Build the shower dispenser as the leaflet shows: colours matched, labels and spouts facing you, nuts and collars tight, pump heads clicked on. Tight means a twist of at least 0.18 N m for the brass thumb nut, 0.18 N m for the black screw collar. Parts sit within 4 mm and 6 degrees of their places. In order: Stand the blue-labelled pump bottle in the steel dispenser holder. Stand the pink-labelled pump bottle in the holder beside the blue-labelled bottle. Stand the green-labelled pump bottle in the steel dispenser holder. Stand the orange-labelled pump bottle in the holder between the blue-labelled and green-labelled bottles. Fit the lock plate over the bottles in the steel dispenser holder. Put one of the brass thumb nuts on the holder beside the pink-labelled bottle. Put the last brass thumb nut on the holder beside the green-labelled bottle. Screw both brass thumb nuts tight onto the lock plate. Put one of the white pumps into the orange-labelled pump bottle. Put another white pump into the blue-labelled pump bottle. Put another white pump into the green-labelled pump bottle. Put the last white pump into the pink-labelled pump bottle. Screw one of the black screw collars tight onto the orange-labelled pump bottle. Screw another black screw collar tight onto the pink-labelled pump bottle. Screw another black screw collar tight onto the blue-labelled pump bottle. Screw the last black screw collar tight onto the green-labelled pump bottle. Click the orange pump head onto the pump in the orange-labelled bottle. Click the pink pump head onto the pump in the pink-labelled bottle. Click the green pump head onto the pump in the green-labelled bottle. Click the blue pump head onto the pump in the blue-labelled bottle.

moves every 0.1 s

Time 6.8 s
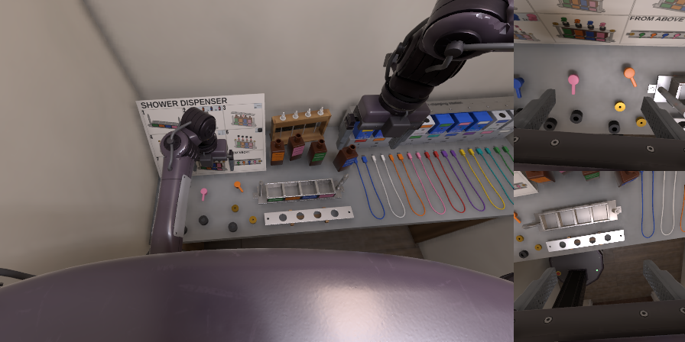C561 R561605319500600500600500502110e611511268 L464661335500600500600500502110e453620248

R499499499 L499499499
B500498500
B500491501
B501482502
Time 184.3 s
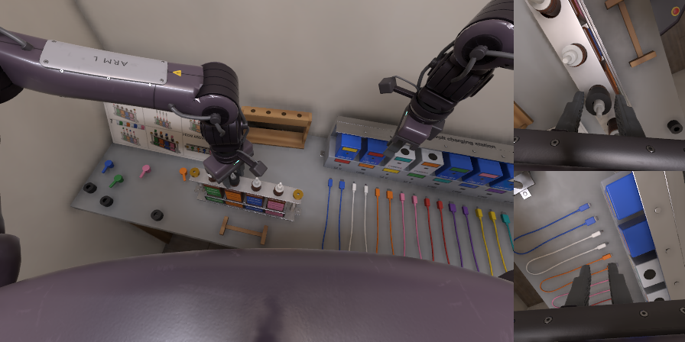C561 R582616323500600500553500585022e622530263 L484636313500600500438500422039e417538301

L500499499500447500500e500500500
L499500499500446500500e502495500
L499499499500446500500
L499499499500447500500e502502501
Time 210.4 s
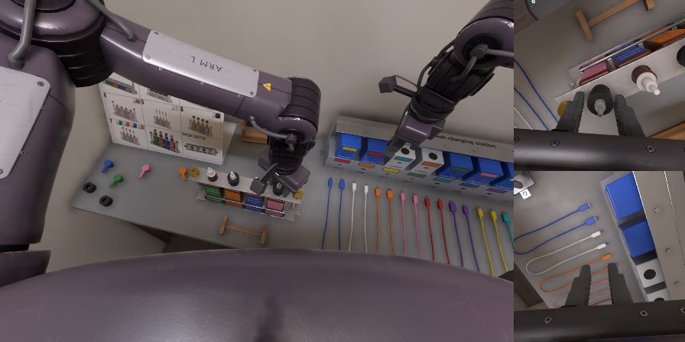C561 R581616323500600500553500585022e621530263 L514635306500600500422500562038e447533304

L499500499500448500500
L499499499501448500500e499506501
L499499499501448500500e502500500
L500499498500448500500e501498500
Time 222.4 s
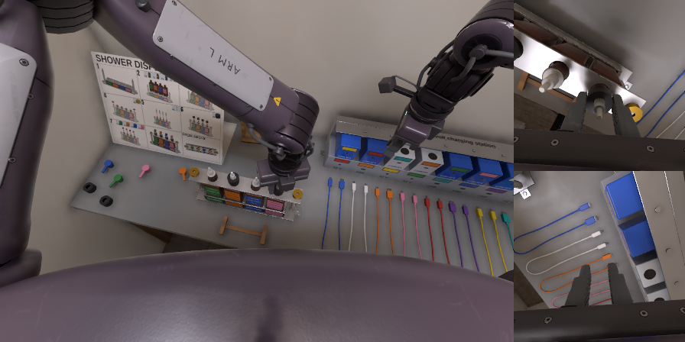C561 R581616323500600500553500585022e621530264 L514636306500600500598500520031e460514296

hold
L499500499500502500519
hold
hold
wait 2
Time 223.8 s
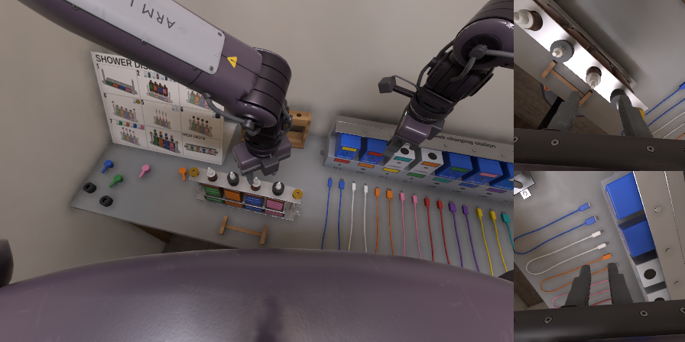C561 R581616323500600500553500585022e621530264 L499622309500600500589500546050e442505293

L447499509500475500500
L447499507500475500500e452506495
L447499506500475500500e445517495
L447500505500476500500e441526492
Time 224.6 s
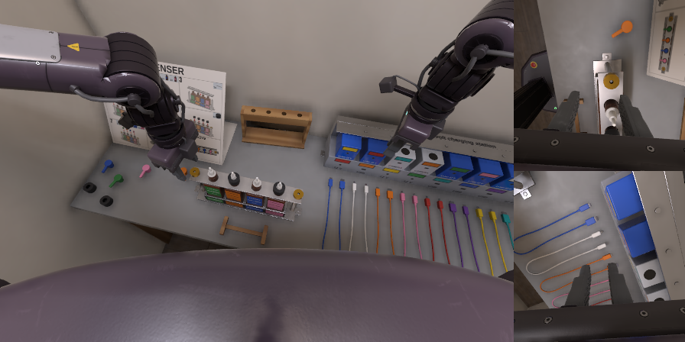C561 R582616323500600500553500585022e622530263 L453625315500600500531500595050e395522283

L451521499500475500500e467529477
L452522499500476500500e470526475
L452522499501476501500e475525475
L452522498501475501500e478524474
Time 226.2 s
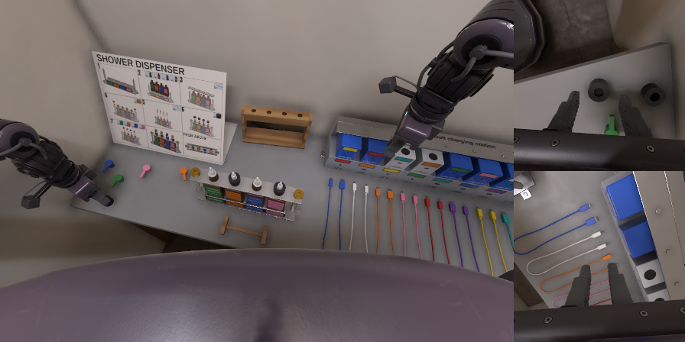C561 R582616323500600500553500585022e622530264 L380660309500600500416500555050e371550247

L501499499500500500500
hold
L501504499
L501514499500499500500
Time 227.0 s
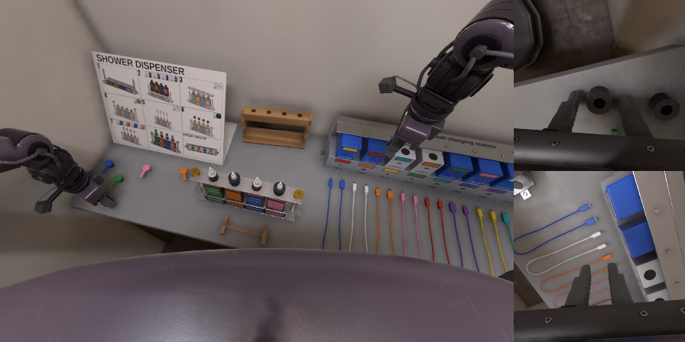C561 R582616323500600500553500585022e622530263 L381668309500600500415500553050e372552252

hold
hold
hold
hold
L502499500
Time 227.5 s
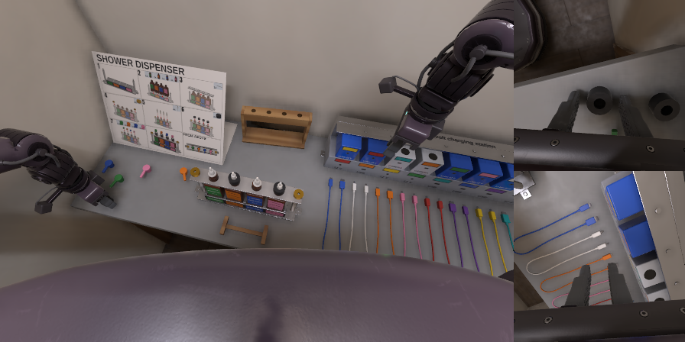C561 R582616323500600500553500585022e622530264 L381668309500600500415500553050e372552252

hold
hold
hold
L500499499500500500493
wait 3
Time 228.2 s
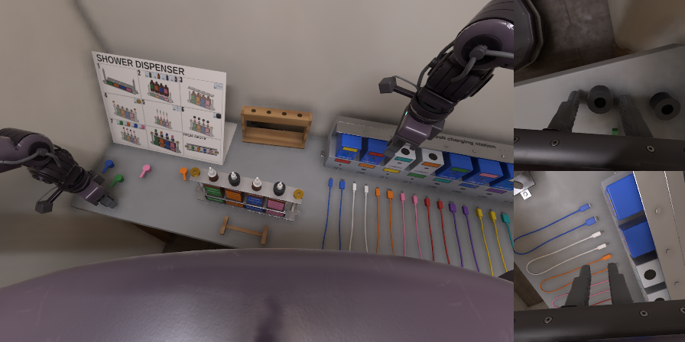C561 R582616323500600500553500585022e622530264 L381668310500600500415500553047e372552252

hold
L501499499500500500493
hold
L501499499500500500493
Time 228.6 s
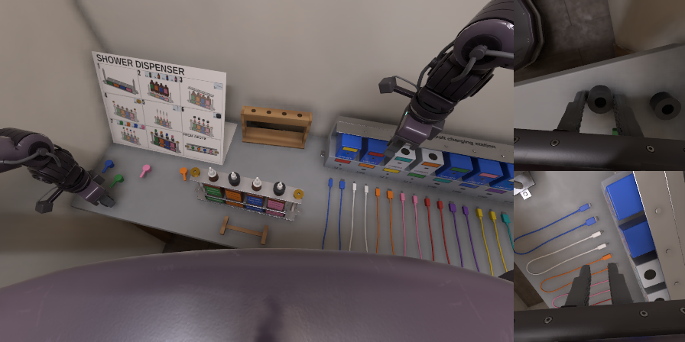C561 R582616323500600500553500585022e622530264 L381668310500600500415500553032e372552252

hold
L500499499501500500493
hold
hold
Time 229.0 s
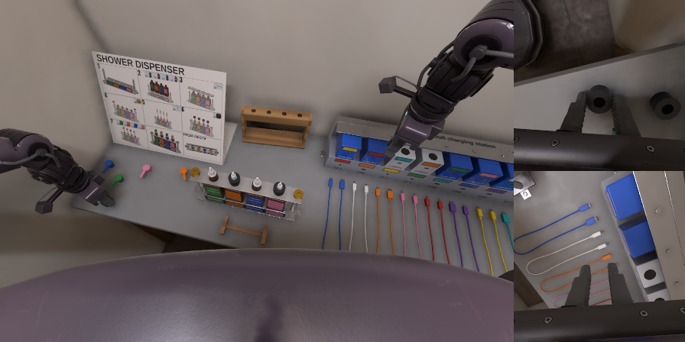C561 R582616323500600500553500585022e622530264 L381668310500600500415500553031e371552252

L502494499500498501500
L505483500500494501500
L515475502500485500500
L530473504500474500500
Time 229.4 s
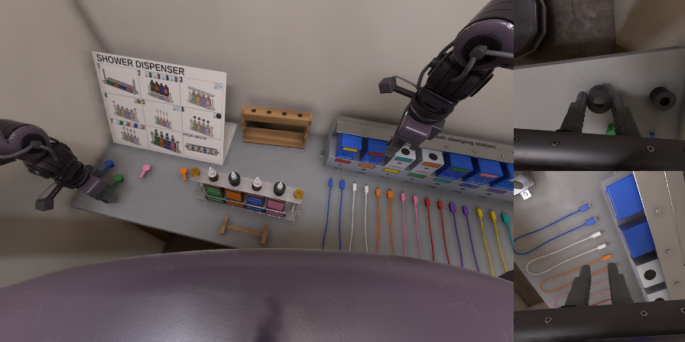C561 R582616323500600500553500585022e623530264 L386660310500600501407499538031e371551249

L540474506499468500500
L544476507499466500500
L545477507500465500500
L545478506500465500500
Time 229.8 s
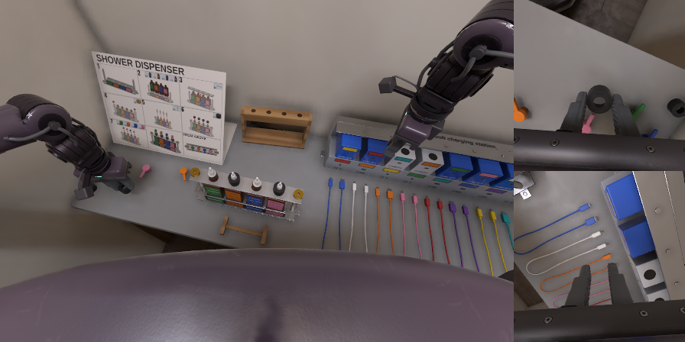C561 R582616323500600500553500585022e622530264 L405650314499600500401499486031e372549254

L545478504500465500500
L545477503500465500500
L544477503500465500500
Re499500502 L545477502500465500500e515490529
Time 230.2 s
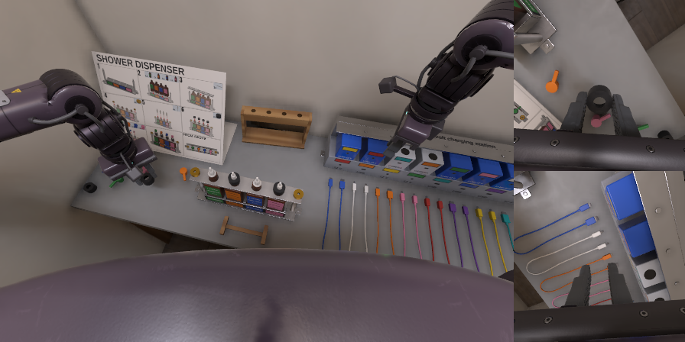C561 R582616323500600500553500585022e622530264 L425640316499600500422500438031e376548264

L545477501500465499500e519480531
L545477501500464500500e523474533
L545478500500464500500e527472532
L544478498500465500500e530469529
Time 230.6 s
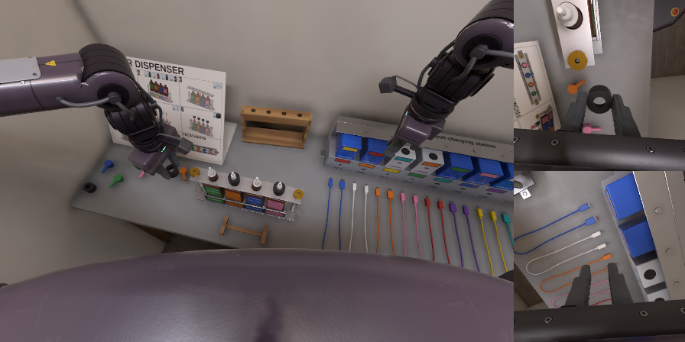C561 R582616323500600500553500585022e622530263 L446629316499600500465500406031e386537278

L545478497500465500500e532472527
L546481497500465499500e535476525
L547488495500465499500e534486524
L548494493500465499500e537497525
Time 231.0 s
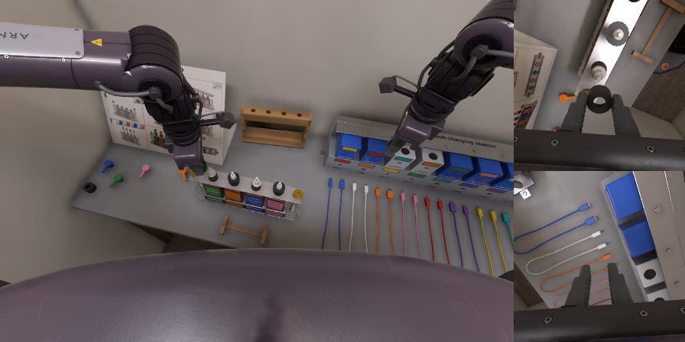C561 R582616323500600500553500585022e622530263 L466623315499600500518500402031e400527289

L549498491500464500500e541494524
L548499491500464500500e543496521
L547500490500465499500e542502518
L547500489500466499500e543498514
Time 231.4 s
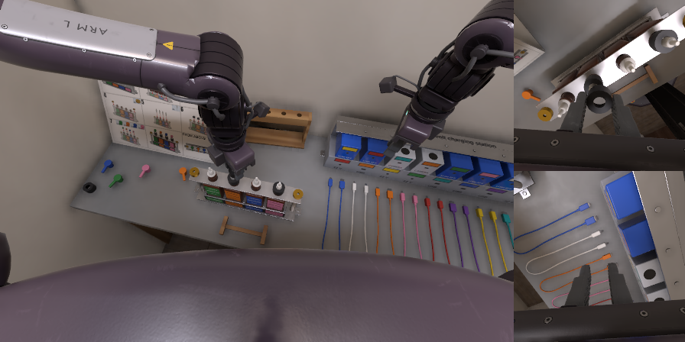C561 R582616323500600500553500585022e622530263 L488623311499600500566500425031e419526298

L540499491500471499500e539497510
L529499493501478499500
L516499495500487500500
L505499498500495500500
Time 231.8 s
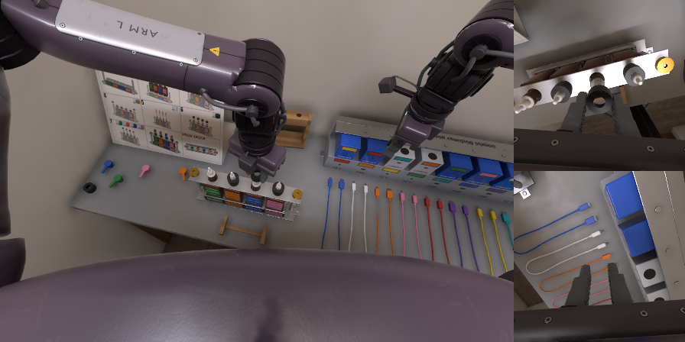C561 R581616323500600500553500585022e621530263 L500622309499600500584501446031e431526302

hold
hold
hold
hold
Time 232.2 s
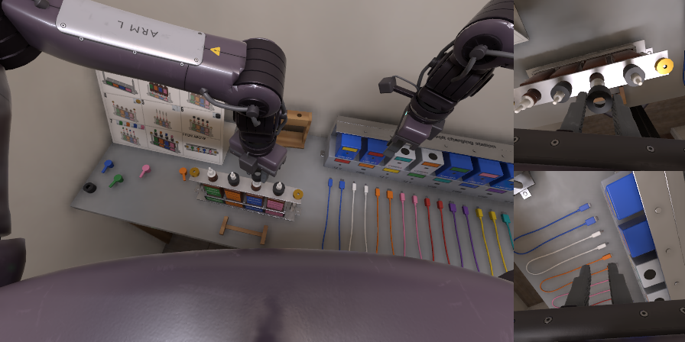C561 R581616323500600500553500585022e622530263 L500622309500600500584500446031e432526302

hold
L498500499
L497500499
hold
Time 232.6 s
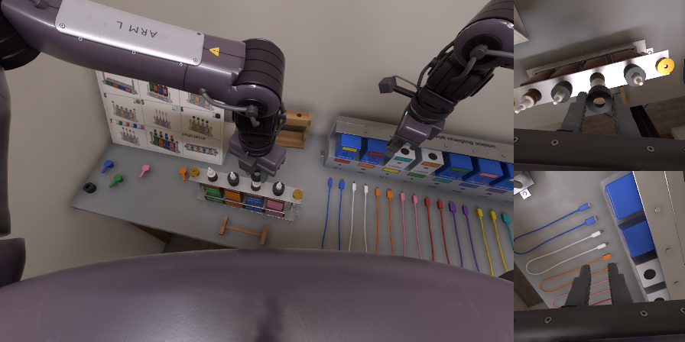C561 R581616323500600500553500585022e622530263 L499623309499600500584500446031e431526302

hold
hold
L499504498
L498510498
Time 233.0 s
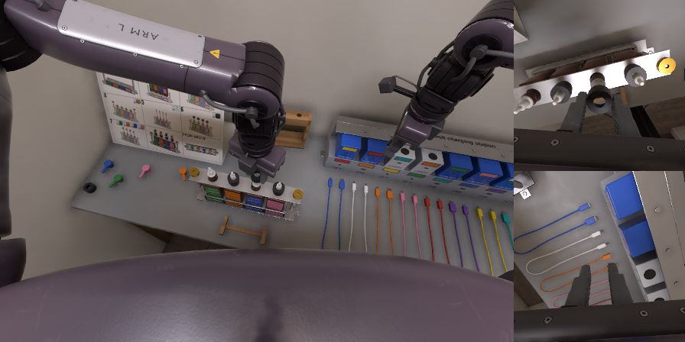C561 R581616323500600500553500585022e622530263 L499624309499600500584500446031e431527302

L498516499
L499519499
L499517499501500499500
L499512499
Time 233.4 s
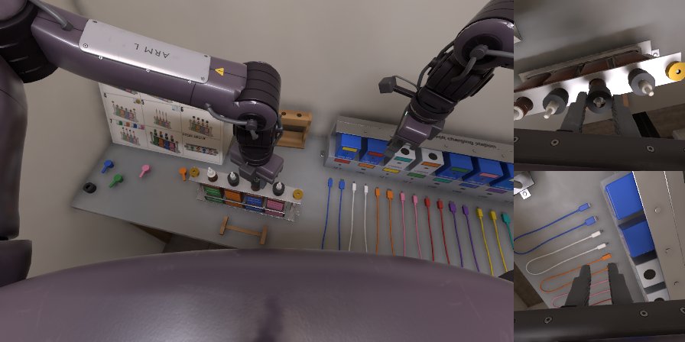C561 R581616323500600500553500585022e622530263 L499632309500600501584500446031e432531303

L499509499
L499507499
hold
hold
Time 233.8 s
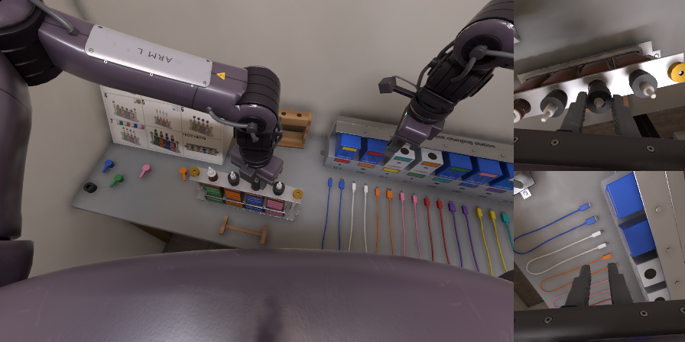C561 R582616323500600500553500585022e622530264 L499633310500600501584501446031e433533304

L499506499499500500500
hold
hold
L498505499499522500500e505494499
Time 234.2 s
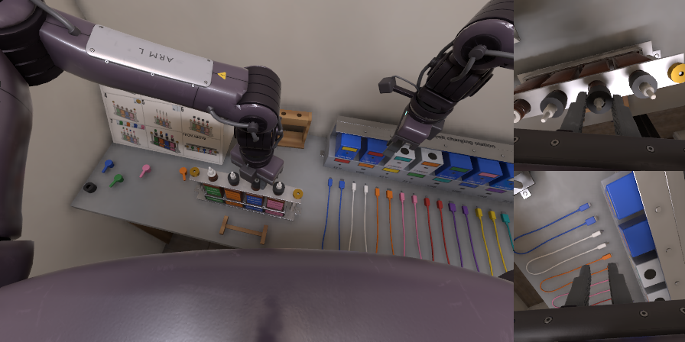C561 R582616323500600500553500585022e622530264 L499633310500600501582501443031e433533304

L498506499499544500500
L499506499499552500500
L499505499500553500500e507489498
L499505498499553499500e508488497
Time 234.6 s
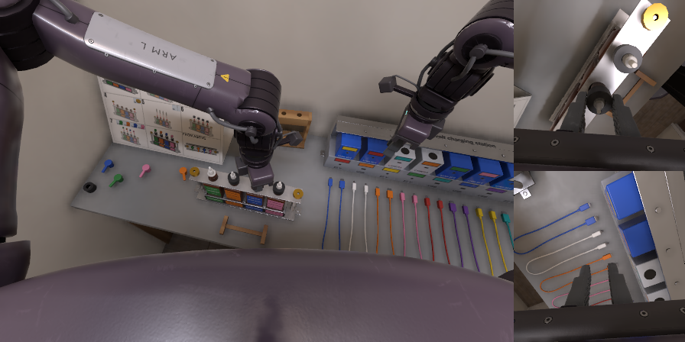C561 R582616323500600500553500585022e622530264 L499634309500600501517501401032e436527303

L499503499499553500500e508487497
L500501498500553499500
L500501498501553499500e510486496
L500501498500552499500
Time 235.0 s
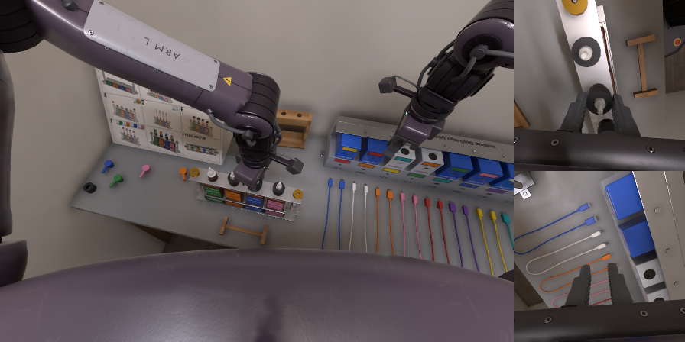C561 R582616323500600500553500585022e622530263 L499635310500600500441500420031e439521301

L500501499500552500500
L500501499500553500500e513487494
L501501498500553499500
L501501498500552499500e514487493
